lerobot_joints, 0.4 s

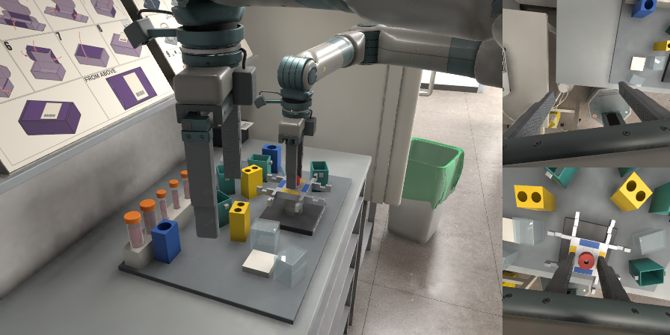R joints 89 46 -92 111 -92 88 -105, 567 -238 1021, 0 0 -100, -18 -98 0, 44. L joints 122 33 -112 90 -64 87 -129, 635 204 1231, 0 0 -100, 0 -100 0, 128. Torso joints 789. Base. Camera 523 620 1484, 15 -88 -45, -99 -16 -2
{"right_j1.pos": 88.7, "right_j2.pos": 46.4, "right_j3.pos": -91.6, "right_j4.pos": 111.1, "right_j5.pos": -92.0, "right_j6.pos": 88.0, "right_j7.pos": -105.1, "right_grip.pos": 35, "left_j1.pos": 122.0, "left_j2.pos": 33.1, "left_j3.pos": -111.8, "left_j4.pos": 89.9, "left_j5.pos": -63.7, "left_j6.pos": 87.3, "left_j7.pos": -128.9, "left_grip.pos": 100, "t1.pos": 788.6, "forward.pos": 0.0, "left.pos": 0.0, "turn_left.pos": 0.0}

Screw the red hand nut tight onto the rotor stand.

{"right_j1.pos": 88.7, "right_j2.pos": 46.4, "right_j3.pos": -91.6, "right_j4.pos": 111.3, "right_j5.pos": -92.4, "right_j6.pos": 88.1, "right_j7.pos": -150.1, "right_grip.pos": 35, "left_j1.pos": 122.1, "left_j2.pos": 33.1, "left_j3.pos": -111.8, "left_j4.pos": 89.9, "left_j5.pos": -63.6, "left_j6.pos": 87.4, "left_j7.pos": -129.0, "left_grip.pos": 100, "t1.pos": 788.0, "forward.pos": 0.1, "left.pos": 0.0, "turn_left.pos": 0.0}
